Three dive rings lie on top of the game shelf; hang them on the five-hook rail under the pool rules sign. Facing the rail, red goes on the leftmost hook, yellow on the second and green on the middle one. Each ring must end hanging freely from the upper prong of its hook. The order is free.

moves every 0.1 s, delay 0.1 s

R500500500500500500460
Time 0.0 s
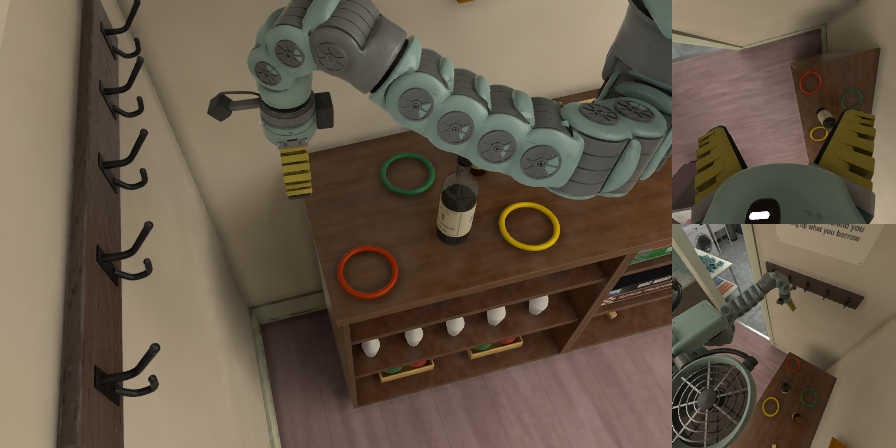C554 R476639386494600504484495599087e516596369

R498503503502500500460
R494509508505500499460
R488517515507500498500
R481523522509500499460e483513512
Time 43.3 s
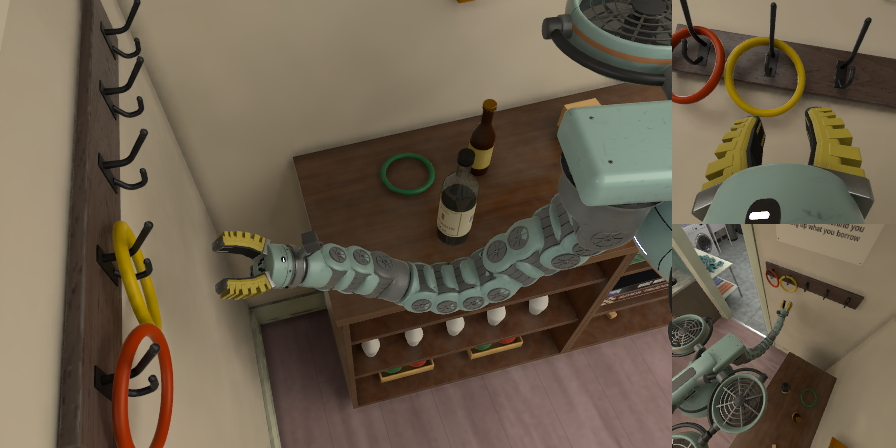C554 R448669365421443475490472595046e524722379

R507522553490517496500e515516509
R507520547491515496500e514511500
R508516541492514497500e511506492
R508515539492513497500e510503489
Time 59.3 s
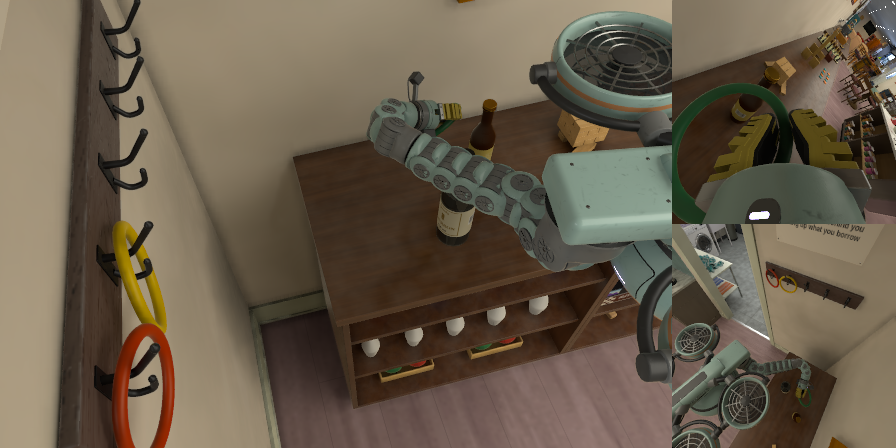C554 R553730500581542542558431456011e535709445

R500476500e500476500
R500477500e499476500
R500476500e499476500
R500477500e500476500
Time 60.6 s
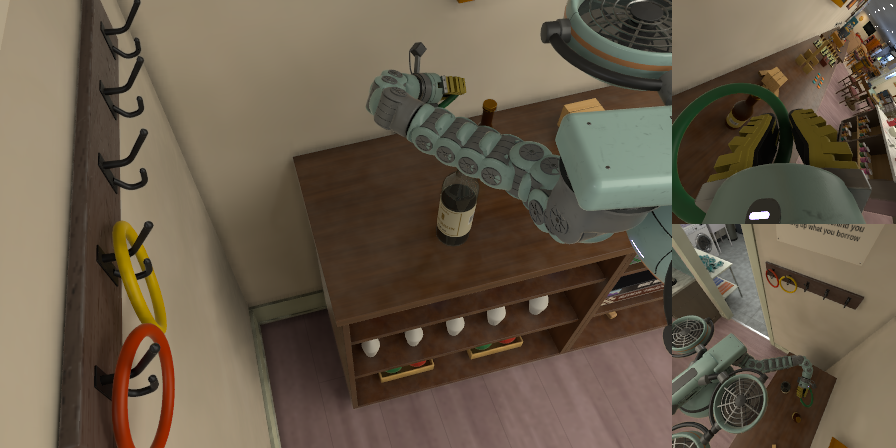C554 R553711500580542542558431456011e535689445

R496500506506497499500
R494500510510495499500
R492500513513493498500
R490499515515491498500
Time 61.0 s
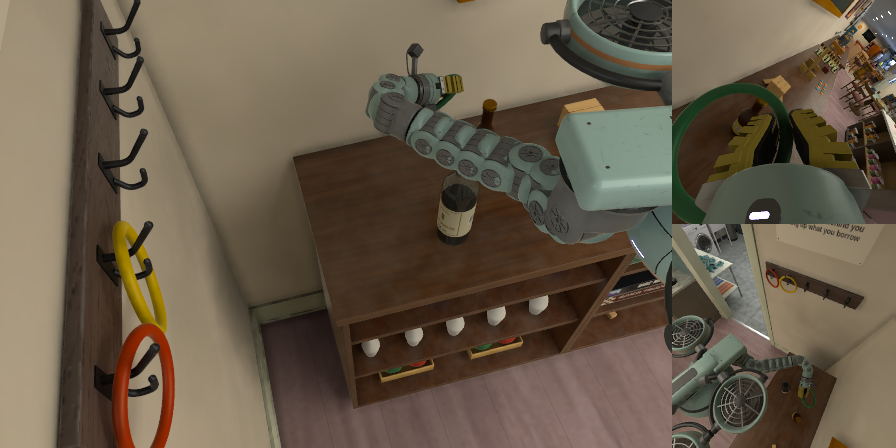C554 R551712503579536550560435453011e535691445

R488499514517490498500
R486499514518489498500
R486499512517489498500e503517493
R484498510517487499500e506516493
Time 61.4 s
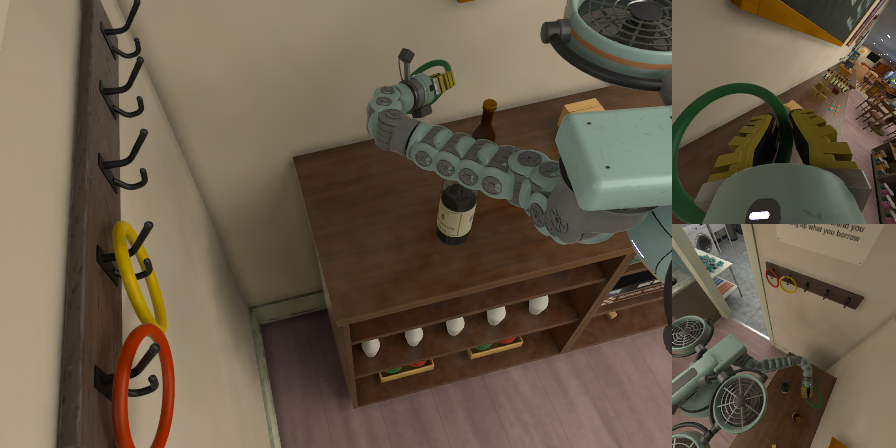C554 R546712508572520566564445447011e535698443

R483497508517487500500e506518491
R482498505516487500500e504520491
R481496503516486500500e505521490
R481494502515486500500
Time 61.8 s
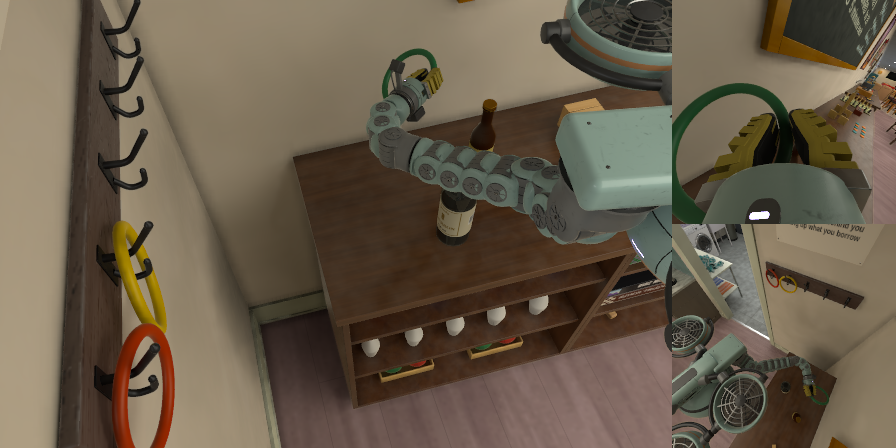C554 R539710511559503581573457448011e536705439

R479495500514485500500
R477493497514484501500
R477495495513484501500
R477492493513484502500
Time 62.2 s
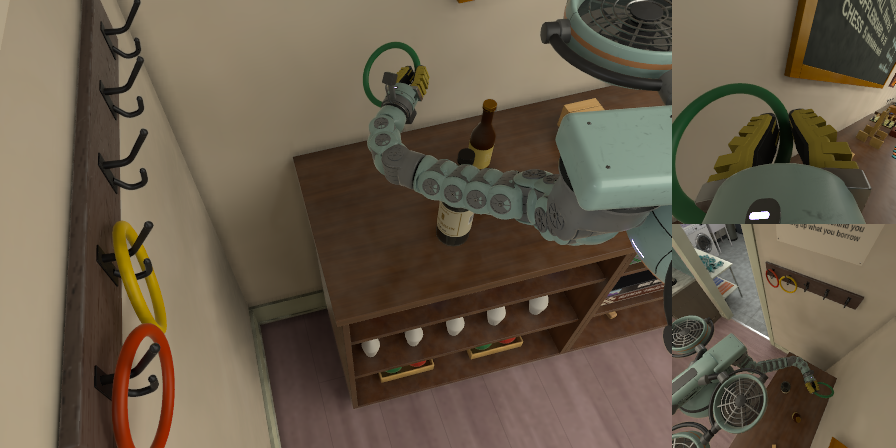C554 R531708511541486590584467457011e538713435

R475491492512483502500
R474490489511482502500
R474489488510482502500
R473488485509481503500
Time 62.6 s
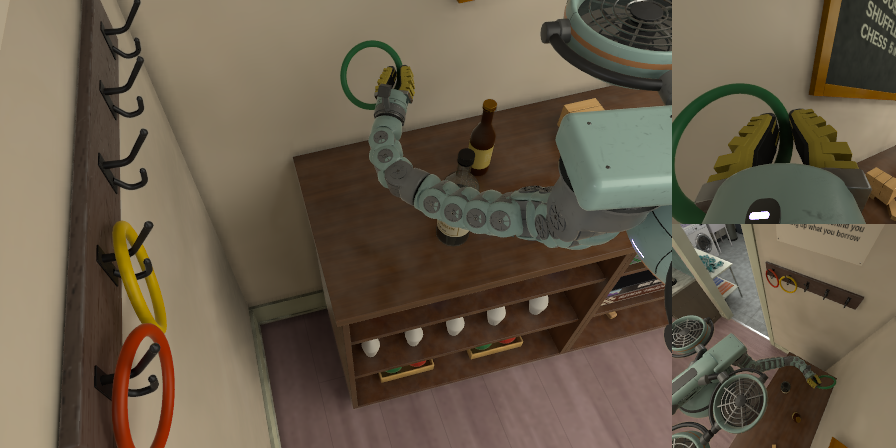C554 R521704507520472594593475473011e538721428

R473488484508481503500
R474487483508481503500
R473485482507481503500
R473484480506481503500
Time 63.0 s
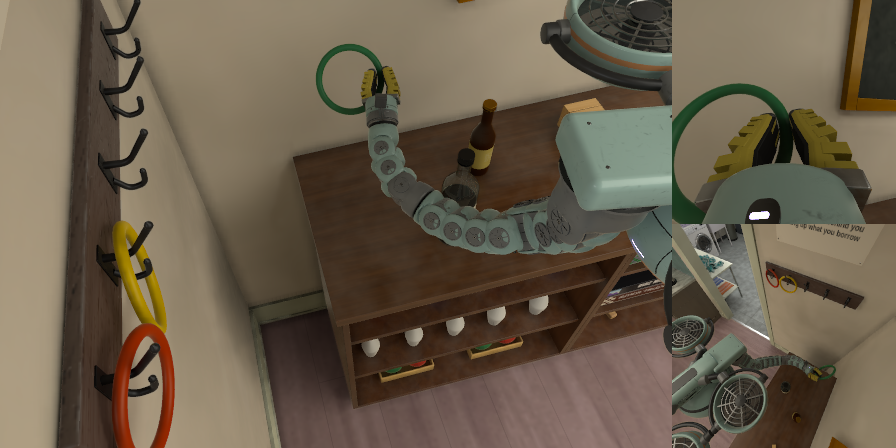C554 R510699501496462592598481496011e538726422

R473484479505481503500
R473484477505480503500
R474481477505479503500
R474481476504479502500
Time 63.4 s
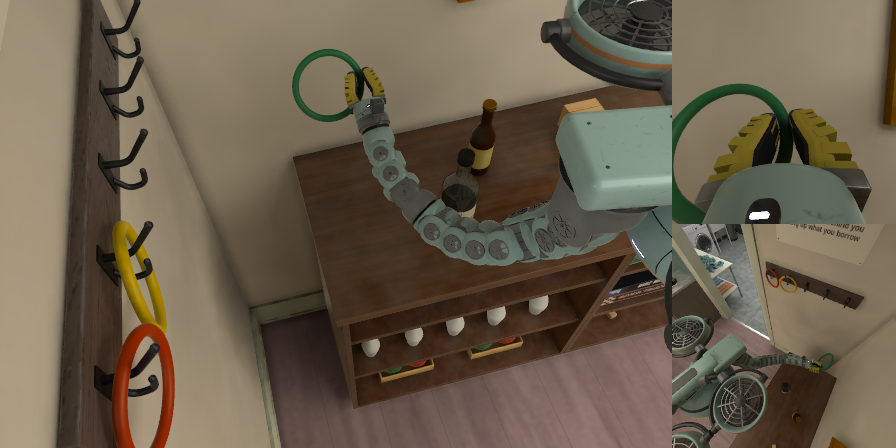C554 R499693492473455585596484522011e538729417

R475480475503480502500
R475479473502480503500
R476479473501480503500
R476479472501479502500
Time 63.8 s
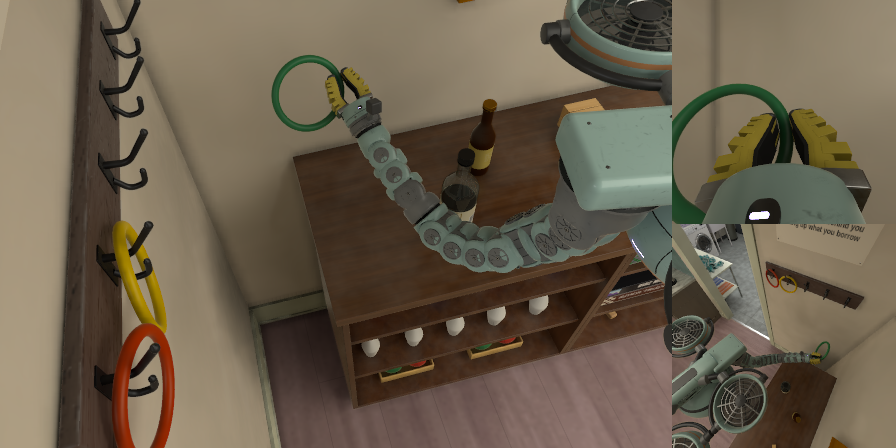C554 R489685481452451573587486548011e538729415

R477477471501479502500
R477476471501479501500
R478474470500480501500
R479473469500480501500
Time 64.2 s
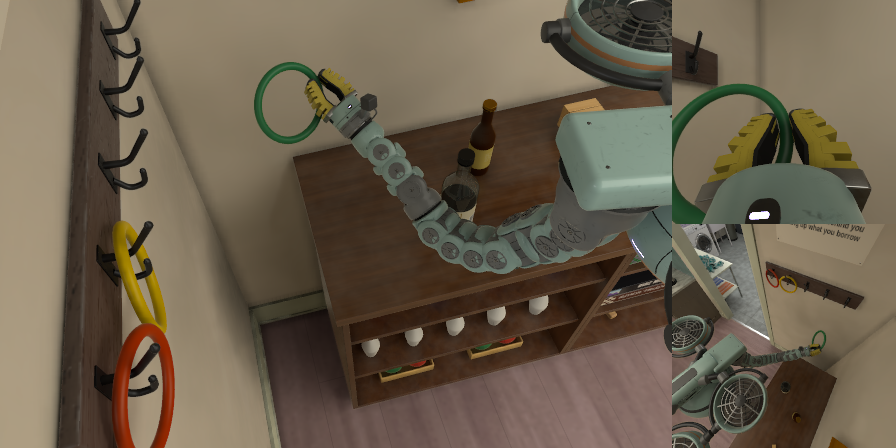C554 R479676469434449555570487570011e537726415

R479473467500479501500e493486504
R479473466499479501500e492485505
R480471465499479500500
R481470463498479499500
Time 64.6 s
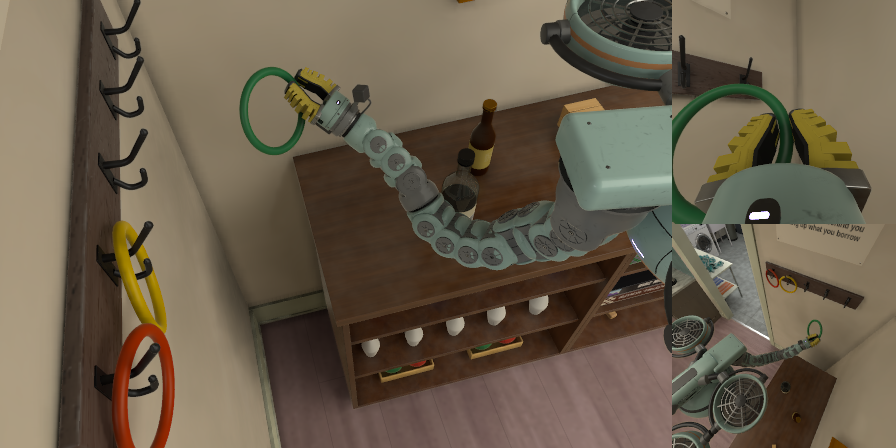C554 R470665456422449535547488587011e534720415

R482468462498479499500
R482467461498480499500
R482466460498480499500
R482465457497480497500
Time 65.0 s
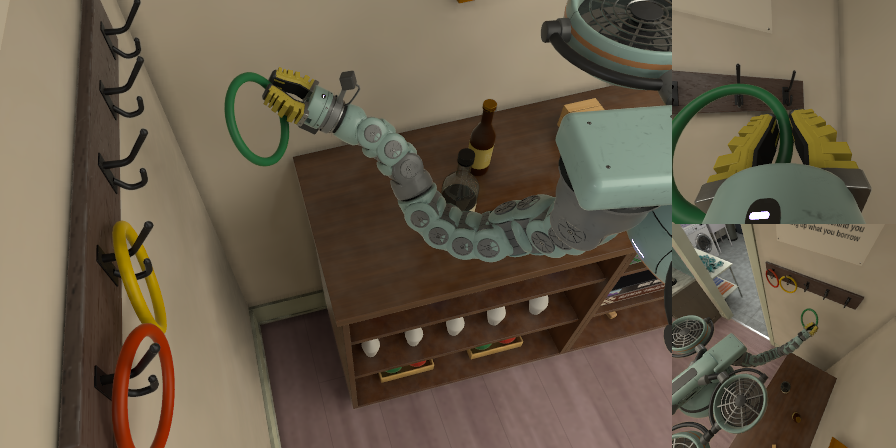C554 R463652440414451513521490597011e529710414

R483465456496480496500
R483464455496481495500
R484466456496483495500
R485469459496486495500
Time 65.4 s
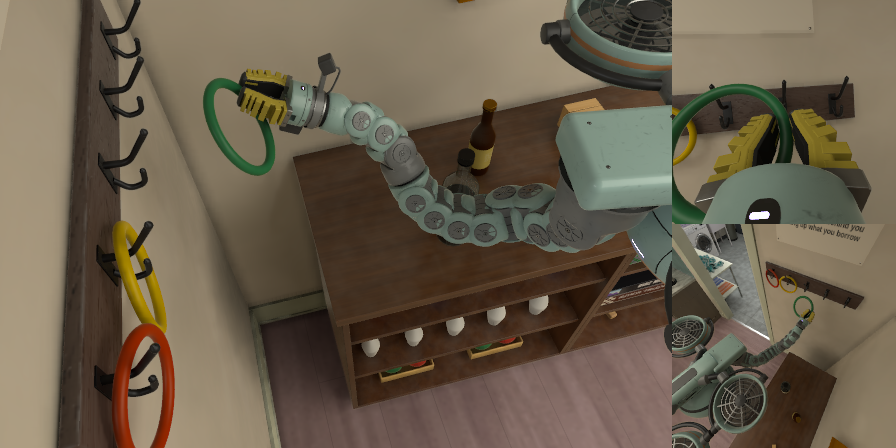C554 R455638422411456491493494600011e524696413

R487473465497489495500
R489480474497492495500
R493486483498494497500
R497493491
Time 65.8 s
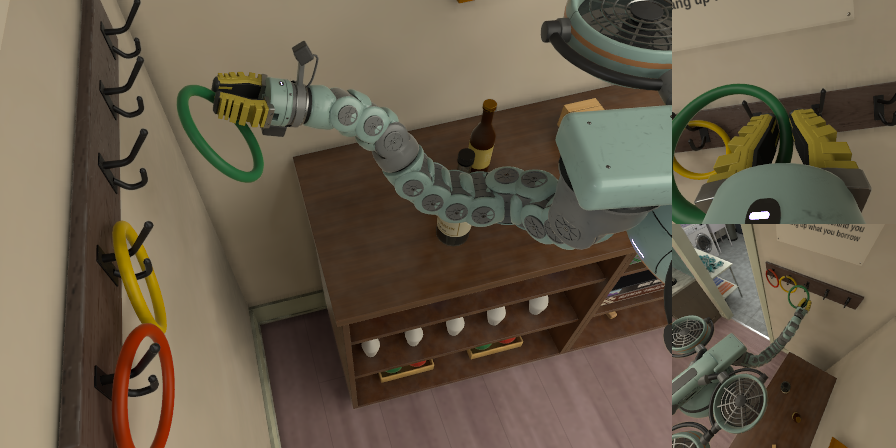C554 R450628409410462480478500598011e521683414

hold
R500499500
hold
R499499500
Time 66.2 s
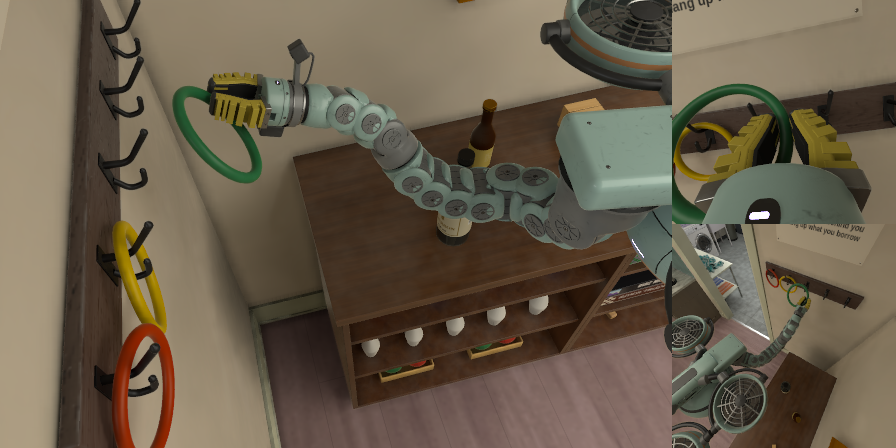C554 R450627407410462478476500597011e521681414

R493500498
R486500496500500501500
R477501495500501502500
R471502495500501502500
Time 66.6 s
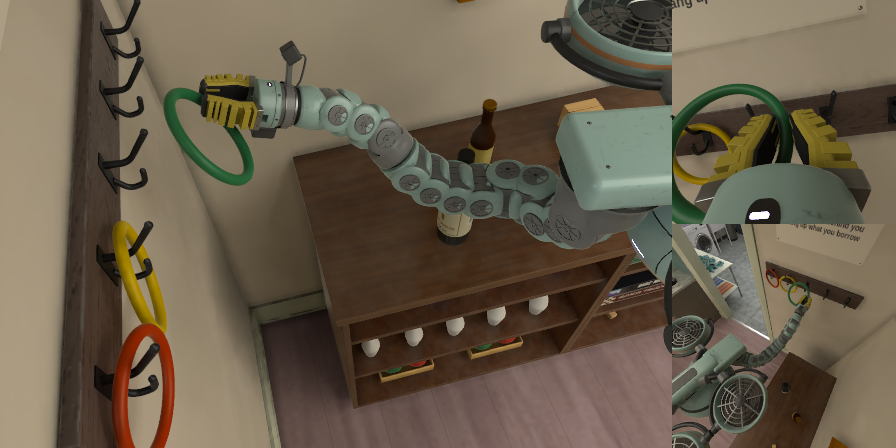C554 R446627406410461478476500597011e520679414

R468505493500501503500
R468508494499501504500
R472513495498501505500
R477515495499501505500
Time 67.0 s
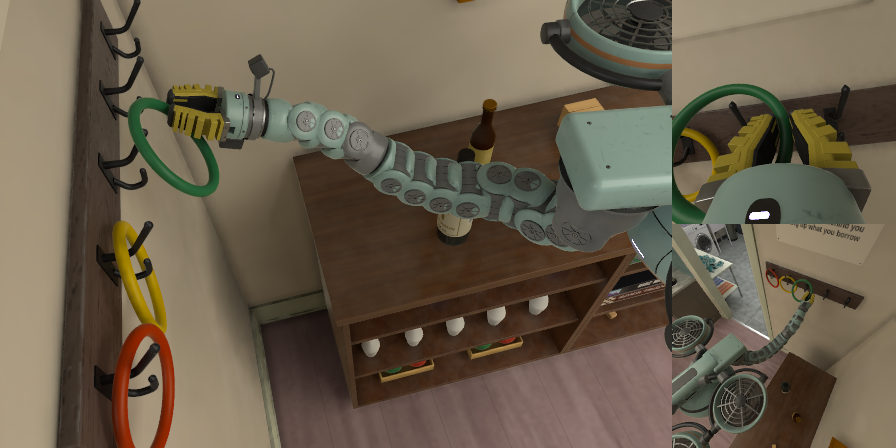C554 R433629404412457478477499597011e513677412

R481518495499501505500
R484519495499501505500
R487520497498500505500
R489520498498500505500
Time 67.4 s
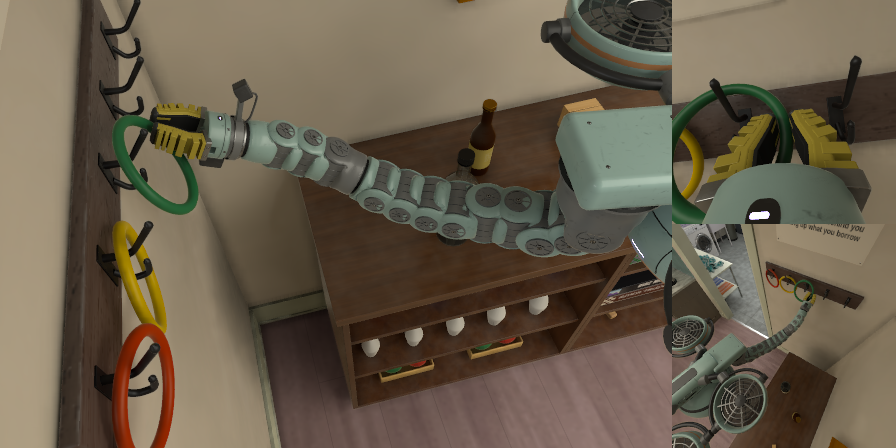C554 R426637402415451480477498597011e507681406

R491516498499500504500
R494513498499501504500
R497508500
hold
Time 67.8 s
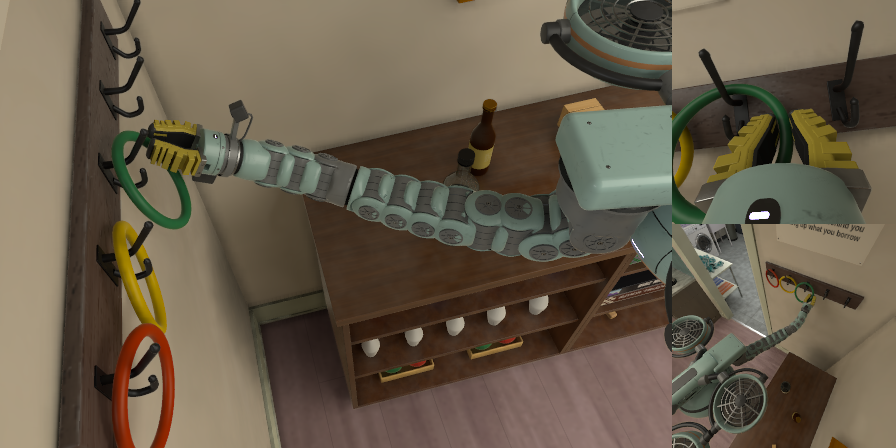C554 R423643401419445481477499597011e505683403

hold
hold
R500500500500500500538
hold
hold
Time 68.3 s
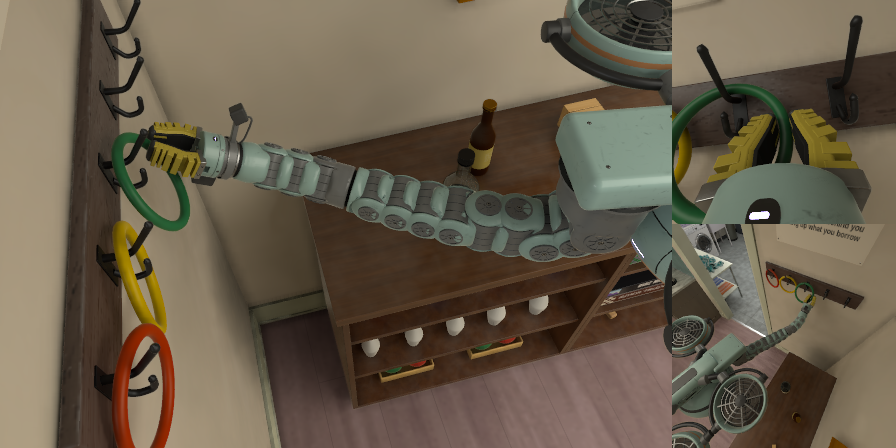C554 R423643401419445481478499597011e504683403

hold
hold
hold
hold
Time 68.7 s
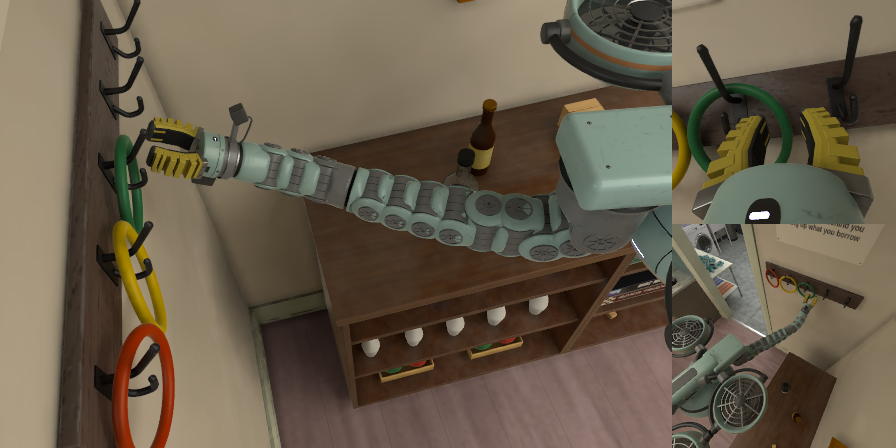C554 R423643401419445481478499597041e504683403

hold
R504501501
R511503503
R518506507500500500540e510525501
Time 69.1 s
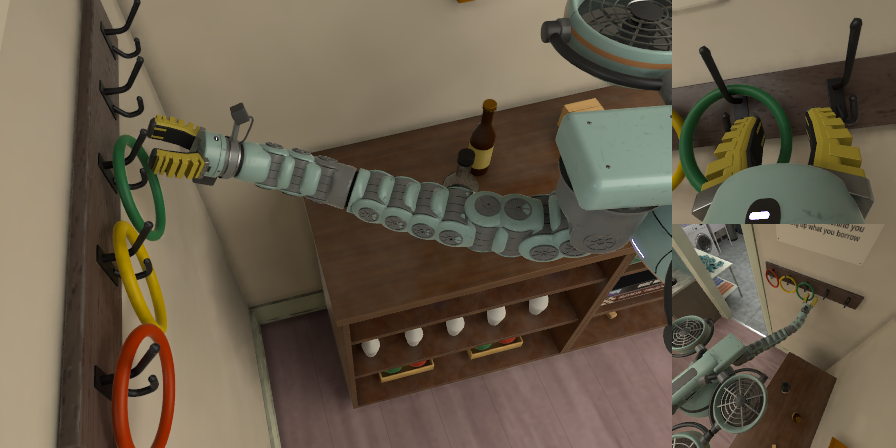C554 R424644401419445481478499597046e505684403

R525506508500500499540
R530506507501500497540
R534510508501500494540
R534511506502500491536e531515515
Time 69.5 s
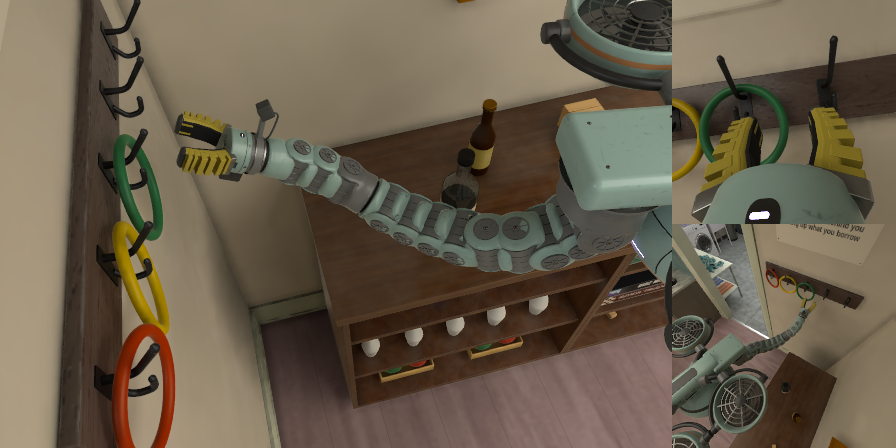C554 R434647405417448481478499598055e510694404

R533512507503500489500e534509521
R530512507503499487500e534502524
R528513506503499487500e533497523
R525513506503499488500e530495522
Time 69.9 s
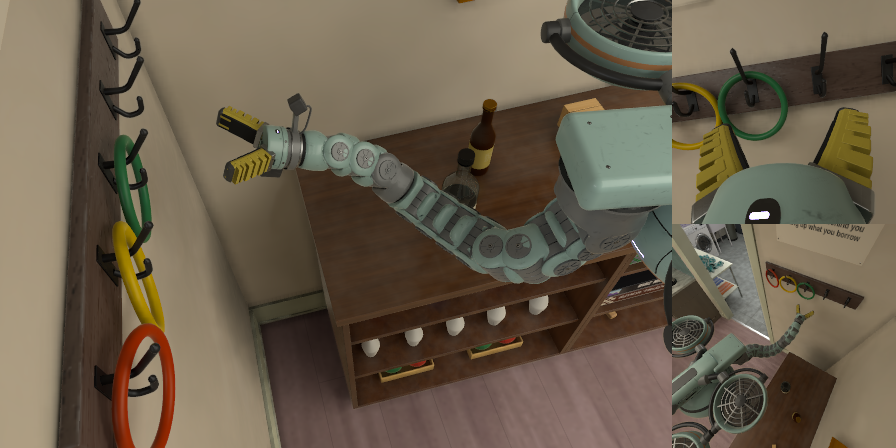C554 R447652407409464479478499598086e524698411

R519509505502499490500e523496519
R513506505502500493500e514497515
R507502503
hold
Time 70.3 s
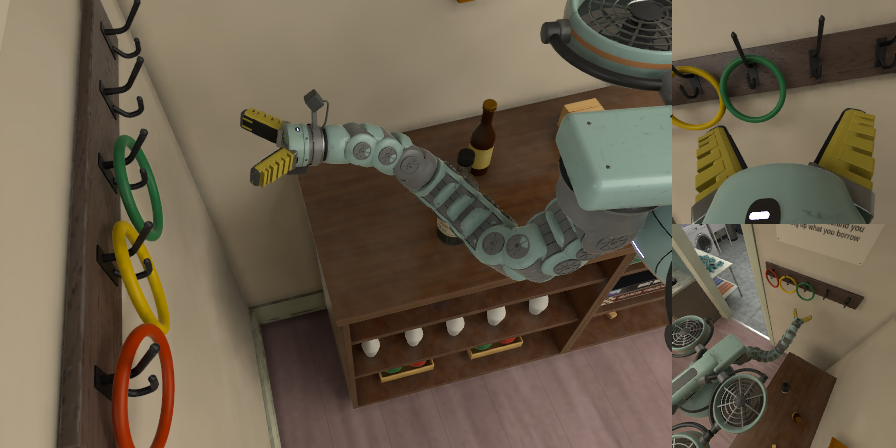C554 R454656409406476478478498597087e534697419

R500500500
hold
hold
hold
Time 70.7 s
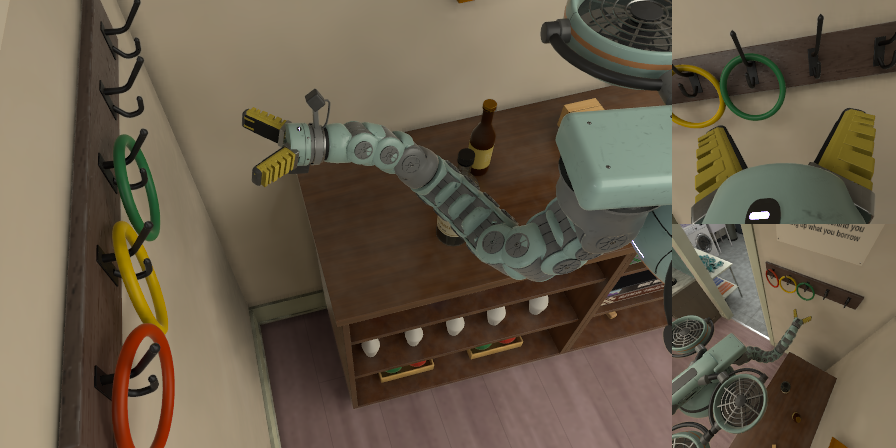C554 R454656409406476478478498597087e534697419

hold
hold
hold
hold
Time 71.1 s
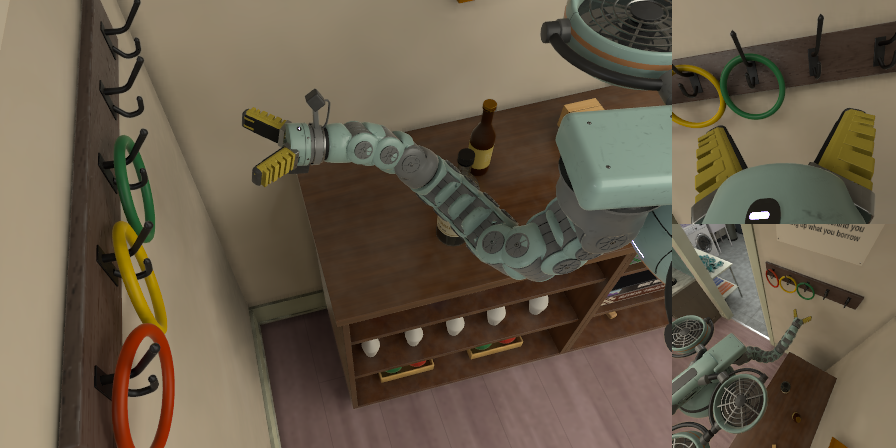C554 R454656409406476478478498597087e534697419

hold
hold
hold
hold
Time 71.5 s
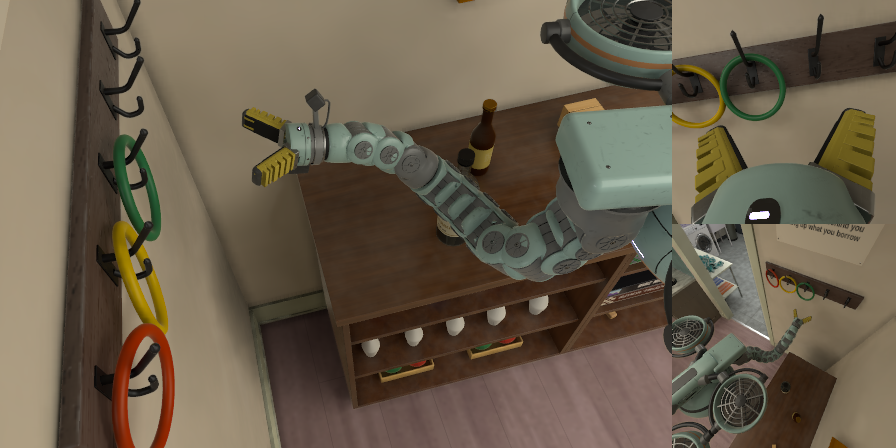C554 R454656409406476478478498597087e534697419

hold
hold
hold
hold
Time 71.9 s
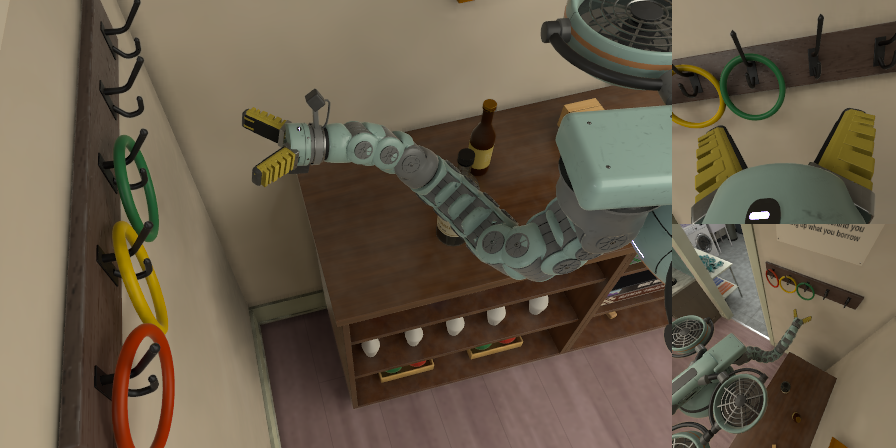C554 R454656409406476478478498597087e534697419

hold
hold
hold
hold
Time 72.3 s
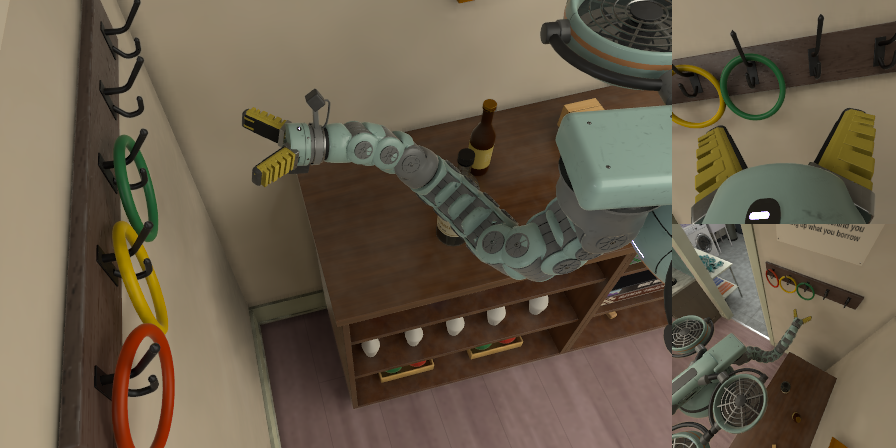C554 R454656409406476478478498597087e534697419

done
